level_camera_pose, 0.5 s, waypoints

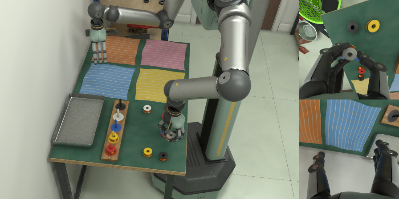R -206 1096 1405, 0 100 0, 17 0 -99, 126, tips 0 -75 145, 23 74 147, 0 74 147, -23 74 147. L 143 1191 964, 0 100 0, -91 0 40, 31, tips 0 27 144, 23 -7 146, 0 -22 147, -23 -2 146. Base. Camera 1294, 3 71 70, 100 -4 0
R449774601500600500517500401126t500500500i500500500m500500500r500500500 L536798491500600500409500540031t500500500i500500500m500500500r500500500 B500500500

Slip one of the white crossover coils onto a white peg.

R448774601500600500517500401126 L513797507501600500404501529016t500489497i500506497m500509498r500504498
